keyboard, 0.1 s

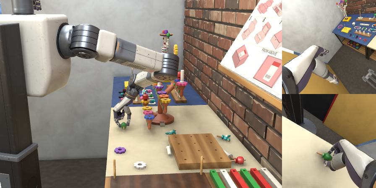R -90 575 1457, 17 98 -8, -99 17 -1, 12, tips 15 28 124, 15 67 125, 7 43 72, -10 41 63, -21 39 57. L -565 14 1682, 0 100 0, -27 0 -96, 96, tips 15 12 123, 21 -106 124, 4 -106 125, -13 -107 122, -28 -104 102. Base. Camera 601, 0 28 96, 100 1 0

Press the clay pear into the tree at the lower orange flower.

R> a3 r7 w1 i2 j2 x12 middle 0 0 -1 ring 0 0 -1
